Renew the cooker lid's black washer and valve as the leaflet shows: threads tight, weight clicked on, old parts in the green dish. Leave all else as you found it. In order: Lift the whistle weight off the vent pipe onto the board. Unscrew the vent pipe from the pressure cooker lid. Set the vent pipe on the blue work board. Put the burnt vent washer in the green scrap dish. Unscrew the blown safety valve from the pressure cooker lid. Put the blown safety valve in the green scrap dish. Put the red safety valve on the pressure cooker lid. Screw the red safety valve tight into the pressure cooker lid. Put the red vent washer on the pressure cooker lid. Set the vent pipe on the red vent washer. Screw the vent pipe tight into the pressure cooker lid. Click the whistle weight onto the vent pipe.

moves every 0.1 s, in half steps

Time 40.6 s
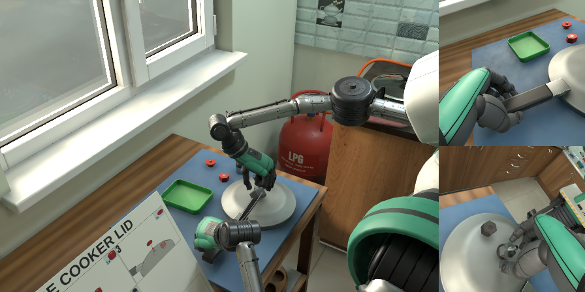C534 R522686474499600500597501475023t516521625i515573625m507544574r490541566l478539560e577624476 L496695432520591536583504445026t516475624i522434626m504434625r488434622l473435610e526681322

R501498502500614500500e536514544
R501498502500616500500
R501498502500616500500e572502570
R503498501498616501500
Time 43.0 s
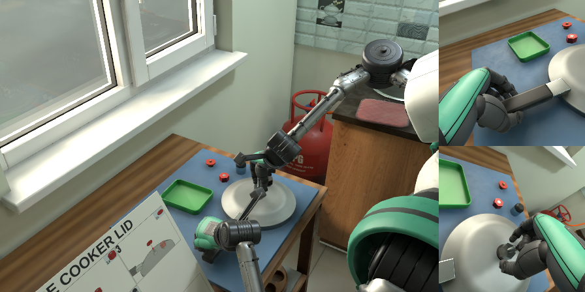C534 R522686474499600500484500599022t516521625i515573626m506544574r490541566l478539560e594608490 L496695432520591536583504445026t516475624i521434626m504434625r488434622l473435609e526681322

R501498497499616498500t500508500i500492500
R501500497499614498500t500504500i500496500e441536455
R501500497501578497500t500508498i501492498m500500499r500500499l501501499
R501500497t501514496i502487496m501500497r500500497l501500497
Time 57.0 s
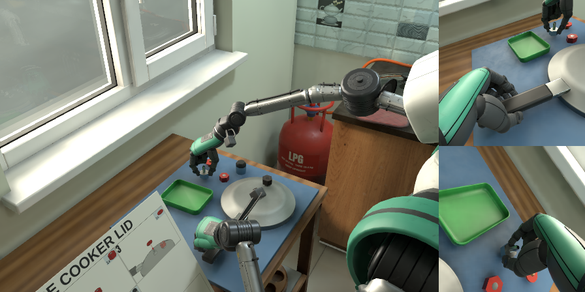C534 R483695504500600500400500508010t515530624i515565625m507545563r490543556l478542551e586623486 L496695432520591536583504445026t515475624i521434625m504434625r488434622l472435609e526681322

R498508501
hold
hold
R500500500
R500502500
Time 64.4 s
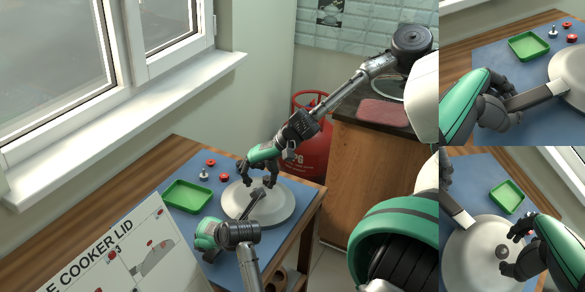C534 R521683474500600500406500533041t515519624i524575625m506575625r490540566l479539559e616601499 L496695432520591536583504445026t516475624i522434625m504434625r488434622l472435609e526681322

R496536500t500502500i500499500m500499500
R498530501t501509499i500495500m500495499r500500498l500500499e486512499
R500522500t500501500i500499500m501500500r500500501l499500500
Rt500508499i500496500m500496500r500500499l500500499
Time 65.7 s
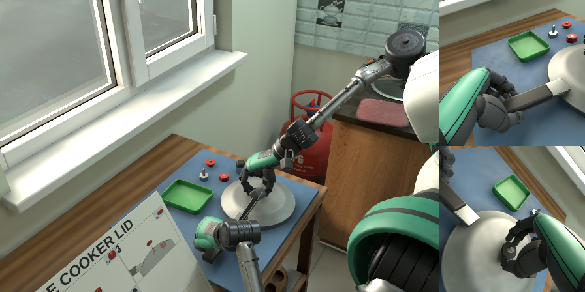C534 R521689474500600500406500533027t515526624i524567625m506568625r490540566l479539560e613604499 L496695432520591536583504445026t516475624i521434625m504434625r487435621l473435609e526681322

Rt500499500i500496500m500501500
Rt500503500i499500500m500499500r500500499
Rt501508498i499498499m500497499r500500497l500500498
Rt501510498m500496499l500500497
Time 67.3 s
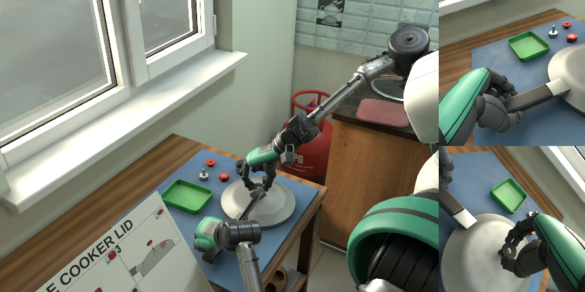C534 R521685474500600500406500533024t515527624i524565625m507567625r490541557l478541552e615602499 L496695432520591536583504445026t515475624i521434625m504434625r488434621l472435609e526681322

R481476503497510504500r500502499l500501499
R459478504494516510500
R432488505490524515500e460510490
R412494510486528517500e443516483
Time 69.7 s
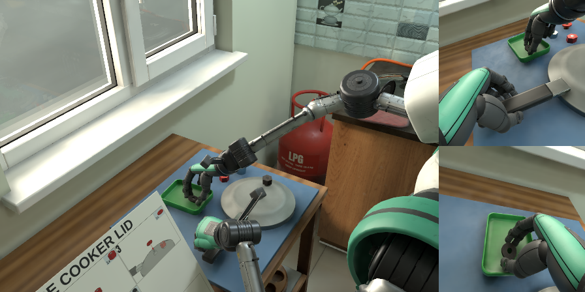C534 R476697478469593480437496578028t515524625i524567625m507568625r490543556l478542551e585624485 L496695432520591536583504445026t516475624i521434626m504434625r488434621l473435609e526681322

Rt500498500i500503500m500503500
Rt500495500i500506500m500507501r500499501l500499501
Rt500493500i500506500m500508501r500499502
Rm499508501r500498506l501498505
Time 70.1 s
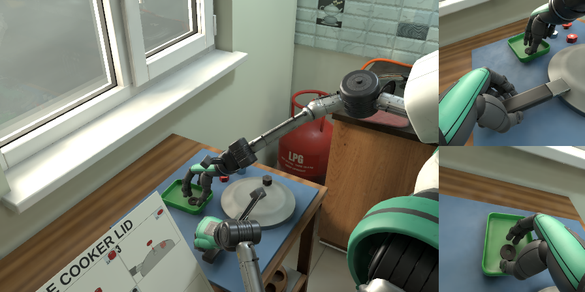C534 R476697477469593480437496578037t515520625i524573625m507573625r490542557l478541552e585624485 L496695432520591536583504445026t516475624i521434626m504434625r488434621l473435609e526681322

Rt500495500i500502500m499507501r500499504l501499504
R502498499t500495499i500502500m499506500r500497504l501498504
R502482499t500492499i500505500m500509500r500498503l500499504e501484502
R500462500t500492499r500499503e504474503
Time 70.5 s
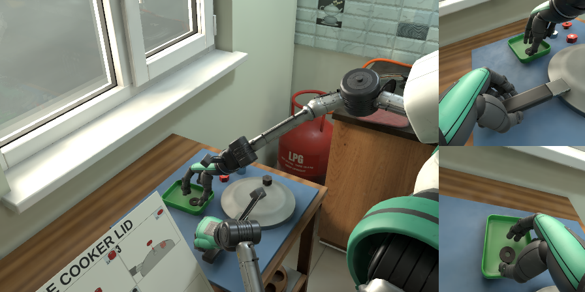C534 R476696477469593480437496578047t515516624i524575625m506580625r490539562l479539557e585623485 L496695432520591536583504445026t516475624i521434625m504434625r488434621l473435609e526681322

R498450501t500498500m500501500e506470503 Ll499501500
R500454500t500502501m500496500r500501502
R503472501
hold
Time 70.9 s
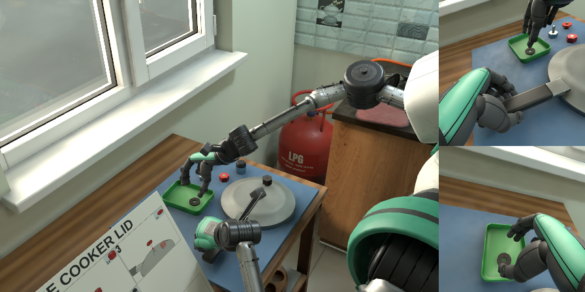C534 R476687477469593480437496578049t515514624i524578625m506579625r490540565l478539559e586618486 L496695432520591536583504445026t515475624i521434626m504434625r488434621l472435609e526681322

Rl501500501
Rr500500501 Ll500502500
hold
Rt500497500i499504501m500495498
Rt500489501i497513502m499483489
Rt500480500i495521500m499469471
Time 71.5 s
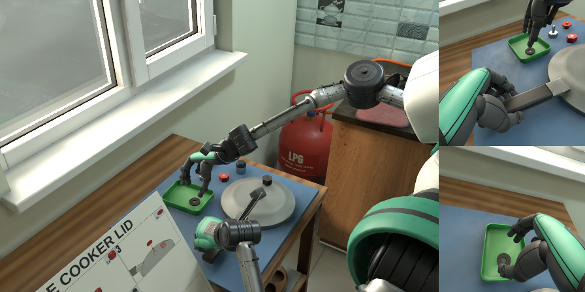C534 R476687477469593480437496578051t515512625i523584627m506572622r490540566l479539560e586618486 L496695432520591536583504445026t515475624i521434626m504434625r488434621l472435609e526681322

Rt500477498i494522497m500471458
Rt500483498i494514497m501485465
Rm501495479
Rm501499491
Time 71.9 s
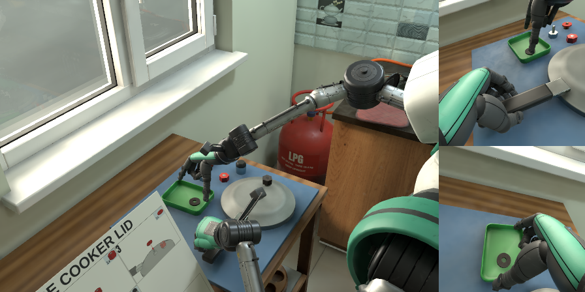C534 R476687477469593480437496578071t515489623i516605624m506545578r490540566l479539560e586618486 L496695432520591536583504445026t516475624i521434626m504434625r488434621l472435609e526681322

hold
hold
hold
R513476502498518492500t500508502i500493502 Ll501503499
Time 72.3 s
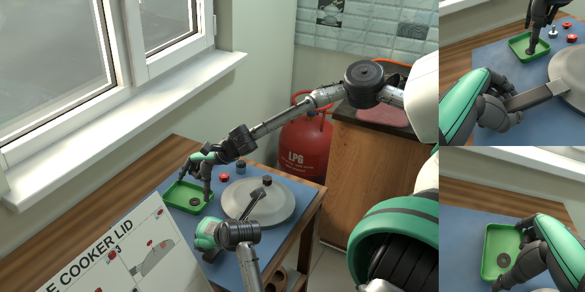C534 R476687478469593480438496578071t515488623i515605624m506544574r490540566l479539560e586618486 L496695432520591536583504445026t516475624i521434625m504434625r488434621l472435609e526681322

R531454506495538482500t500514502i500487502
R561454508494554476500t500516501i500484501e501456493
R588472511495564473500t500512500i500488500e507456496
R603486514496568472500t500509499i500490499e509466500 Ll500501500
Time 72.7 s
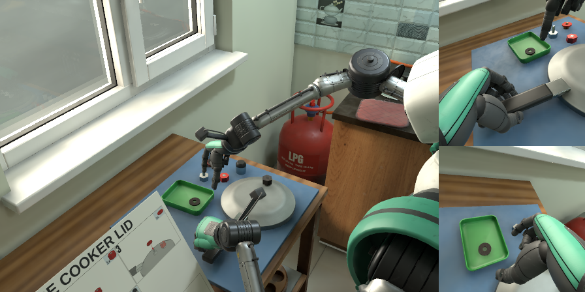C534 R490679480477596486474507596045t515505625i515588625m506544574r490540566l479539560e587610485 L496695432520591536583504445026t516475624i521434625m504434625r488434621l473435609e526681322

R607494517498566471500t500511500i500490500e511478503
R607500517501566472500t500505500i500496500r500500499l500501499e507482501
R606500515502566474500i500498500r500501500e505488502
R606498515505568477500t500498500e508488502
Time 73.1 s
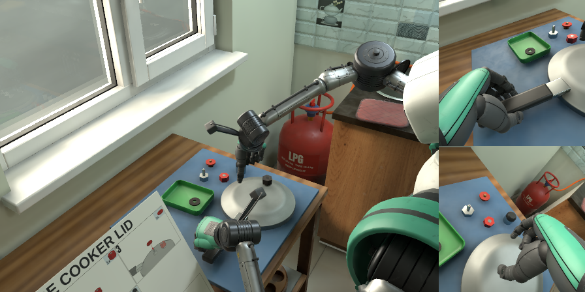C534 R513679483489599494522508597036t515512624i515581625m506544574r490540566l479539559e589606486 L496695432520591536583504445026t516475624i521434626m504434625r488434621l473435609e526681322

R606500515506566478500t500503500i500495500m500500499r500500499
R587496514507556483500t500501500i500498500m499500500r500499500l500500501
R567502509506542485500i500498500
R537500505504524491500t500506500i500494500m500500499r500500499l500500499
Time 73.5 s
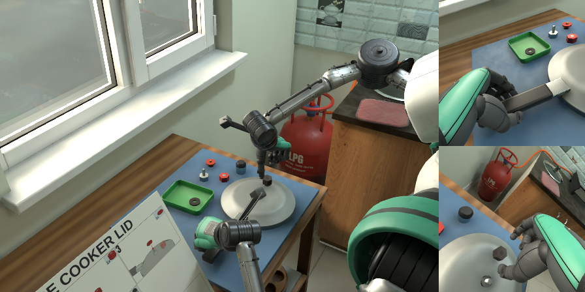C534 R529679486499600500555501584033t515513624i515578625m506544574r490540566l479539560e592605488 L496695432520591536583504445026t516475624i521434626m504434625r488434621l473435609e526681322

Rt500501500i500499500m501500500r500501500l500499500
Rt500505500i500495500m501500499r500501499l500500499
R500500500499500498500t500499500i500503500m500500501r500500501l500500501
hold
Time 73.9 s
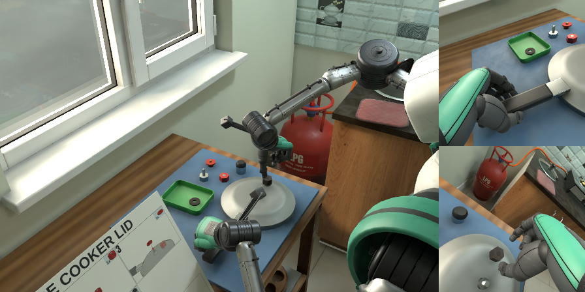C534 R530679486500600500556500583028t515516625i515576625m506544574r490540565l478539559e592606488 L496695432520591536583504445026t516475624i521434626m504434625r488434621l473435609e526681322

R500502500t500502500i500498500
R496514497500498500500
R492526498500496500500t501512498i501488498m500500498r500500498l501500498
R490534499t500503500i500499500m500500501r499500500l501500500
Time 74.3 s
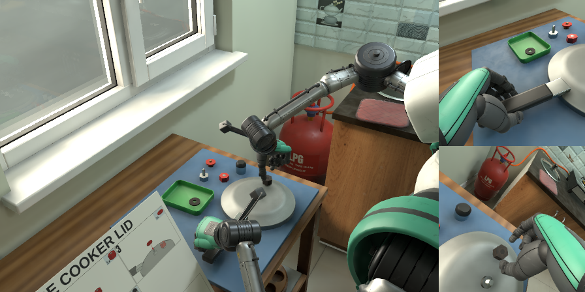C534 R529683485500600500555500584019t516522624i516569624m506544573r490540565l479539559e591607488 L496695432520591536583504445026t516475624i521434626m504434625r488434621l473435609e526681322

R494532501t500510499i501491499m500500499r500500499l500500499
R497528499t499497501i499504501m500500501r500500501l500500501
R500520500
R502512499i499506501
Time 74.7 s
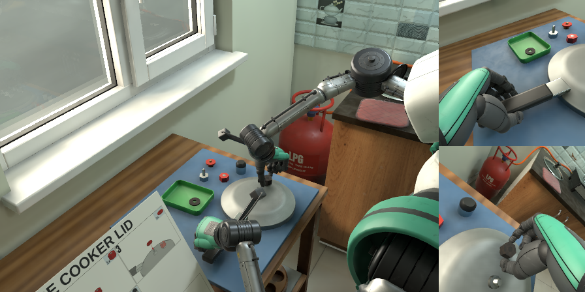C534 R528688486500600500555500584021t515522624i515572625m506543574r490540566l479539560e589611487 L496695432520591536583504445026t516475624i521434626m504434625r488434621l473435609e526681322

Ri500502500
R500500500
Rt500504500i500496500
Rt500506500i500491500
Rt500506500i500489500
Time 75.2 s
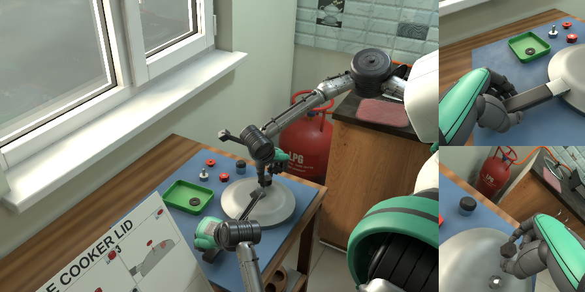C534 R528689486500600500555500584018t515524625i515569626m506543574r490540566l479539560e589611487 L496695432520591536583504445026t516475624i521434626m504434625r488434621l473435609e526681322

Rt500505500i500494500
Rt500505500i500500499
Rt500505500i500501499
Rt500505499i501490498
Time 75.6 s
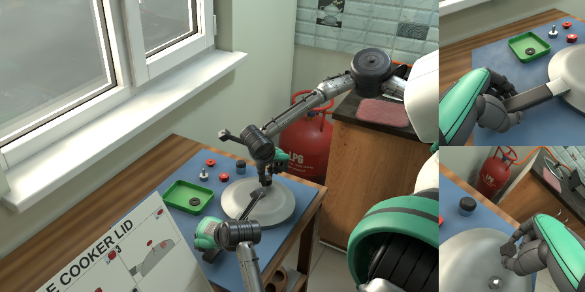C534 R528688486500600500555500584012t515529625i515568625m506544574r490540566l479539560e589611487 L496695432520591536583504445026t516475624i521434626m504434625r488434621l473435609e526681322

Rt501514495i503478494m500500497r500500498l500500498
Rt503524491i505469489r500500497
Rt503526489i505469487m500500497l501500497
Rt503527490m500500497r500500497
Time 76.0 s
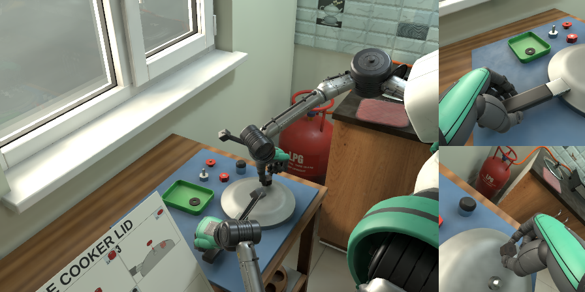C534 R529689486500600500555500584009t515530624i516564626m506544571r490540563l479539557e589611487 L496695432520591536583504445026t515475624i521434625m504434625r488434621l473435609e526681322

Rm500500497r500500497l501501497
Rm500500497
R499500498498498501500m500500497r500500497l500500498
Rt502526490i503471488m500500497l500500498
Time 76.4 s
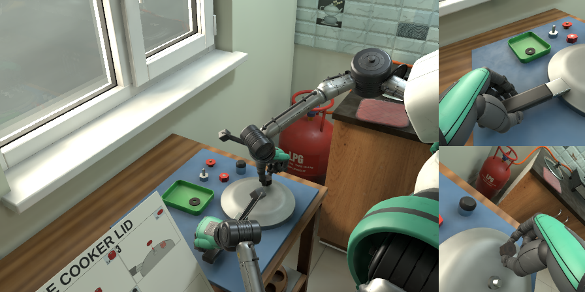C534 R529689486500600500554500584009t516530624i517564626m506544567r490540560l479540554e589611488 L496695432520591536583504445026t515475624i521434626m504434625r488434621l473435609e526681322

Rm500500497r500501497l500500498
R499500498500498500500
R499500498500488500500t501525490m500501498l500501498e505490502
R499500498500476500500
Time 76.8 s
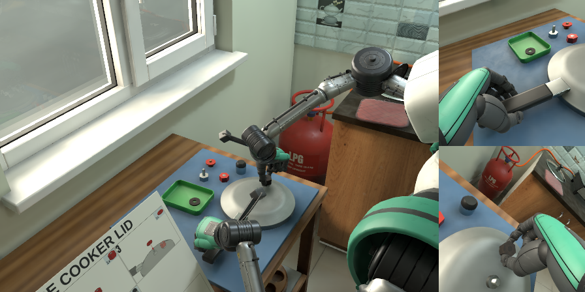C534 R529689485500600500550500587009t518530624i518565626m506544564r490541557l479541552e590610488 L496695432520591536583504445026t516475624i521434626m504434625r488434621l472435609e526681322

R499500498500470500500m500501498r499501499
R498498501498468501500
R498500501498468501500
R499500498500468500500t497526490i503470487r500501499l500501499
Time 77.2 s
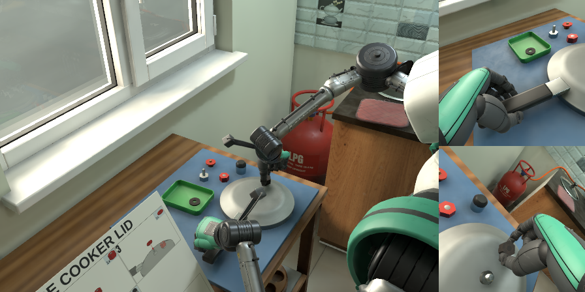C534 R529689486500600500530500595009t522530624i518565626m506545563r490542557l478541551e593608490 L496695432520591536583504445026t516475624i521434626m504434625r488434621l472435609e526681322

R499500498500468500500
R499500498498462501500e521482509
R499498498498436501500t494525490r500501500
R499500498498406501500
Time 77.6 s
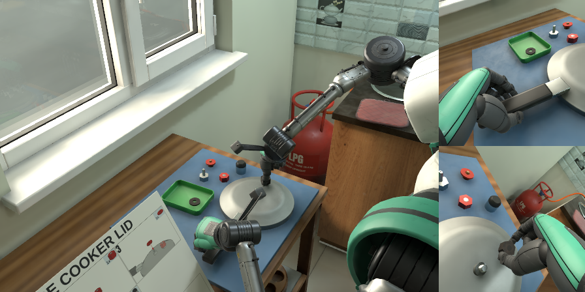C534 R528688486500600500495500600008t524531624i515565626m507545563r490543556l478542551e598605492 L496695432520591536583504445026t516475624i521434625m504434625r488435621l472435609e526681322

R501500497498390501500t491524491e581482535
R502500495498386501500t491523491
R502500495498386501500e599516539
R503500496498388501500i505471488
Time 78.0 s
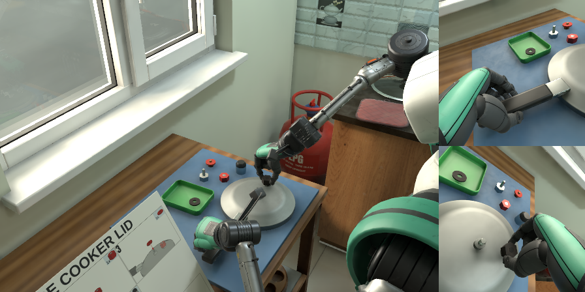C534 R528688485500600500425500566009t512530624i515564626m507545563r490543556l478542551e615604500 L496695432520591536583504445026t515475624i521434625m504434625r488434621l472435609e526681322

R504500498498396501500t502523492i505472489
R504500498498406501500t504523492
R502500499498416501500t507523492i502474489
R502500499498426501500t509522492i501476490
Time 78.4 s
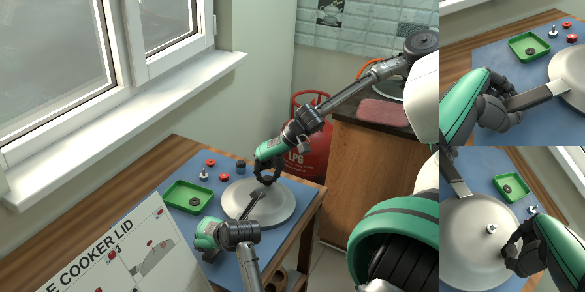C534 R528688485500600500401500513009t509529624i517563625m506545563r490543556l478542551e627606503 L496695432520591536583504445026t515475624i521434625m504434625r488434621l472435609e526681322

R500500500500434500500t509522493i502477491e514528508
R499500503500436500500
R500500500498432501500t507527491i500477490
R498498501498426501500t506527491
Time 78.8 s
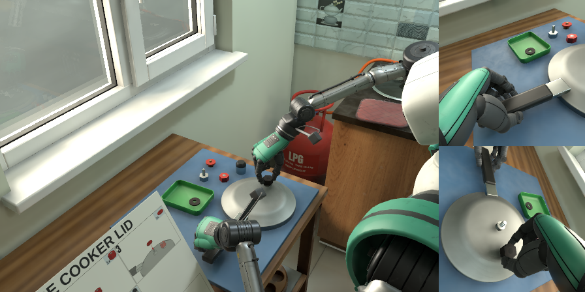C534 R528688485500600501406500466011t515527624i515562625m507545562r490543556l478542551e629613505 L496695432520591536583504445026t515475624i521434625m504434625r488434621l472435609e526682322

R500500500498420501500
R500500500498408501500i505476491
R500500500500396500500e427536488 Lt503468488
R497500499500390500500
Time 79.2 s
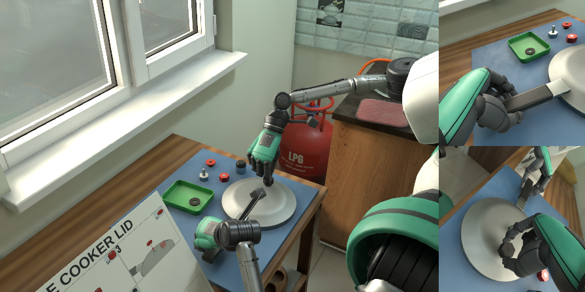C534 R528688486499600501453500412007t512529624i530559625m506545563r490543556l478542551e620624504 L496695432520591536583504445026t515475624i521434625m504434625r488434622l473434609e526682322

R499500498499388498500t506525491i493477489
R501498497499388498500t510521493i489480490e390512458
R500498500502388499500t513518495i490481492
R497498499502388499500t513518494i495483493
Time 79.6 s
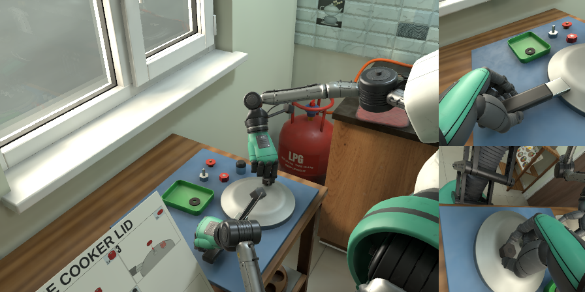C534 R529688486499600499531500405011t516527625i518562626m506545563r490543556l478542551e600627496 L496695432520591536583504445026t516475624i521434626m505434625r488434621l473435609e526681322

R497498499504388498500t509519494i499485494e410498440
R498498501504388498500t504518495i501486496
R501498502504388498500t498521493i502483494e445484453
R501498502504388498500t496526491i504476491
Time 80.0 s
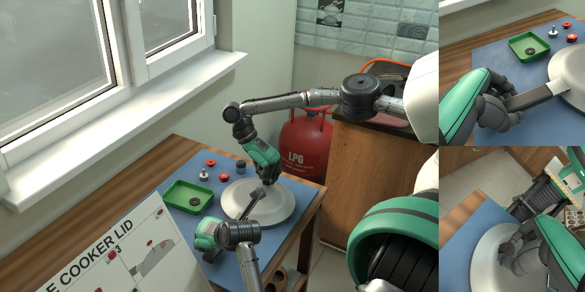C534 R528688485499600499585500447010t523529624i515563626m507545563r490543556l478542551e585626485 L496695432520591536583504445026t516475624i521434626m505434625r488434621l473435609e526681322

R501498502504394498500t497519494i503481493
R499498503504432498500t499506498i501493498
R499498503504472498500t501499500i500501500
Rt501498500i500501500
